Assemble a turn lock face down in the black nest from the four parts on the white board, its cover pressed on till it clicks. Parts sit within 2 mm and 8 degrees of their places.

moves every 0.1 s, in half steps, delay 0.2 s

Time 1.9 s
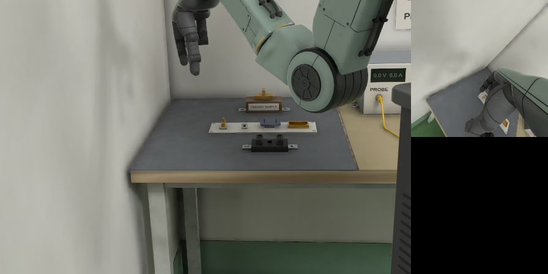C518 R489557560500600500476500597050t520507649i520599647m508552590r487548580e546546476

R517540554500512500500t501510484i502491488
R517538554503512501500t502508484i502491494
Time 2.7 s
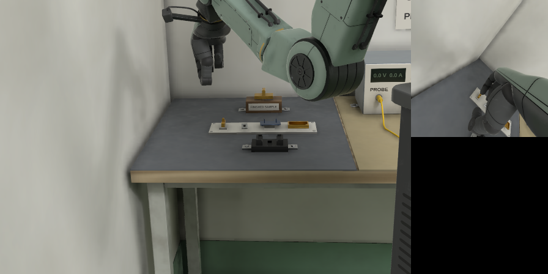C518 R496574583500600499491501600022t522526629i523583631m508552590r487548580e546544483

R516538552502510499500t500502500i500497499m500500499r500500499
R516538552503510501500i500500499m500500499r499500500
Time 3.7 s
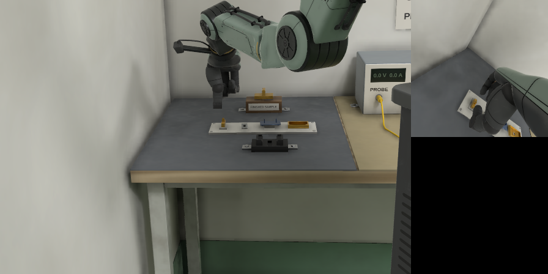C518 R504596608500600499510501600018t522531629i523582631m508552590r487548580e543536499

R502522508502502499500
R501518506
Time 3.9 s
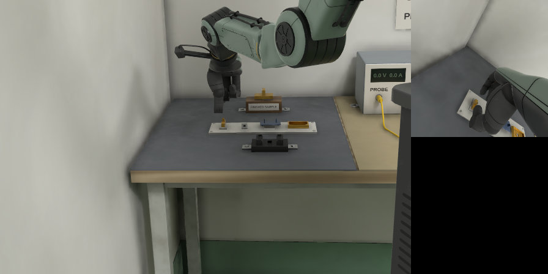C518 R504599609500600499512501599018t522531629i523582631m508552590r487548580e542534501

R500512504
R502506504
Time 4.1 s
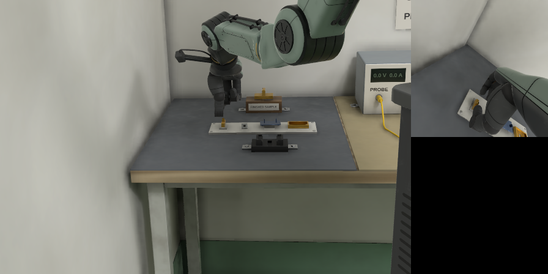C518 R505601610500600500512500599018t522531629i523582631m508552590r487548580e542534502

R503504501
hold
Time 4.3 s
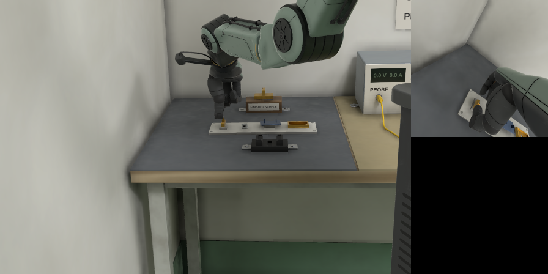C518 R505602611500600500512500599018t522531629i523582631m508552590r487548580e542533503

hold
R500500500
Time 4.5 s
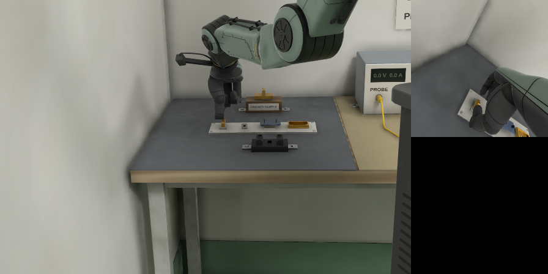C518 R505603611500600500512500599018t522531629i523582631m508552590r487548580e542533503

R501508502500498500500
R504516503
R504518500
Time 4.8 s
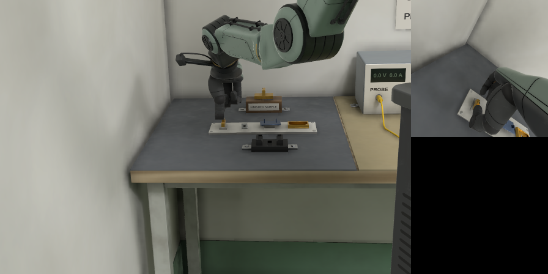C518 R505603611500600500512500599018t522531629i523582631m508552590r487548580e542533503

R502516499
R500512500
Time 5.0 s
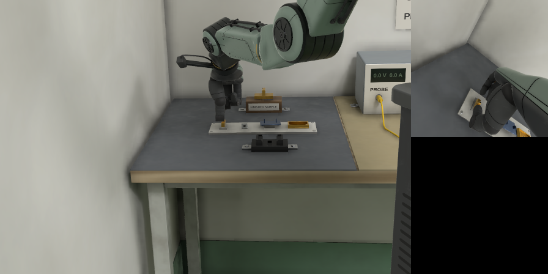C518 R505604611500600500511500599018t522531629i523582631m508552590r487548580e542533504

R500508500
hold
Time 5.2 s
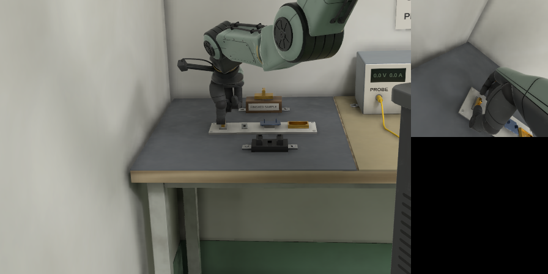C518 R505606611500600500511500599018t522531629i523582631m508552590r487548580e542533504

R501502502
hold
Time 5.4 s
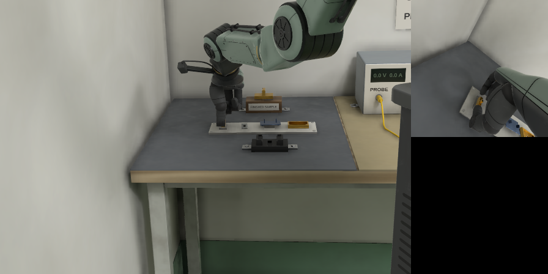C518 R505607611500600500511500599018t522531629i523582631m508552590r487548580e542532504

R500500500
hold
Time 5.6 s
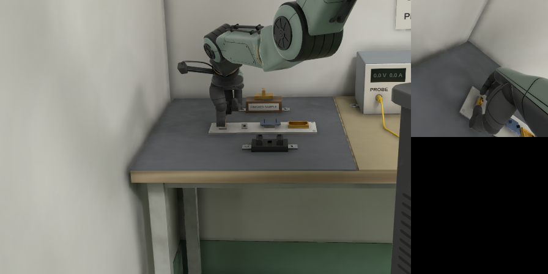C518 R505608611500600500511500599018t522531629i523582631m508552590r487548580e542532504

hold
Rt500501500i500498500
Rt500504500i501495500
hold
